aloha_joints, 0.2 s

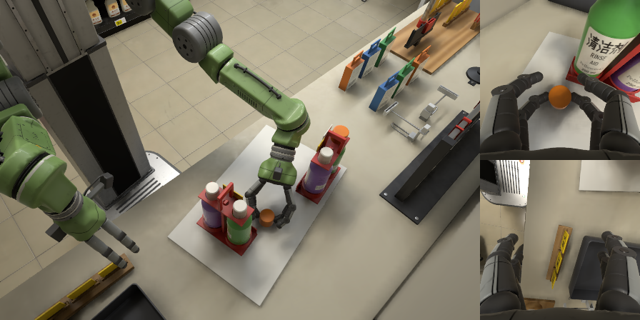R joints 12 -26 73 68 124 149 101, 452 -256 137, 5 7 -100, 99 13 6, 126, tips 18 -74 147, 18 74 147, -18 74 147, -18 -74 147. L joints 3 17 36 26 73 -79 28, 662 46 45, 32 -70 -64, -91 -41 0, 53, tips 18 34 146, 18 -35 146, -18 -24 146, -18 24 146. Torso joints 792. Base. Camera 831 -274 806, -36 44 -82, 76 65 2
[0.048, 0.303, 0.632, 0.455, 1.279, -1.374, 0.492, 0.42, 0.018, 0.034, 0.146, 0.018, -0.035, 0.146, -0.018, -0.024, 0.146, -0.018, 0.024, 0.146, 0.207, -0.457, 1.282, 1.189, 2.157, 2.606, 1.765, 1.00, 0.018, -0.074, 0.147, 0.018, 0.074, 0.147, -0.018, 0.074, 0.147, -0.018, -0.074, 0.147, 0.792, 0.000, 0.000, 0.000]

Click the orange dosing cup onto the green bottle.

[0.048, 0.304, 0.632, 0.455, 1.279, -1.374, 0.491, 0.42, 0.018, 0.034, 0.146, 0.018, -0.035, 0.147, -0.018, -0.001, 0.137, -0.018, 0.001, 0.137, 0.207, -0.457, 1.282, 1.189, 2.157, 2.606, 1.766, 1.00, 0.018, -0.074, 0.147, 0.018, 0.074, 0.147, -0.018, 0.074, 0.147, -0.018, -0.074, 0.147, 0.792, 0.000, 0.000, 0.000]
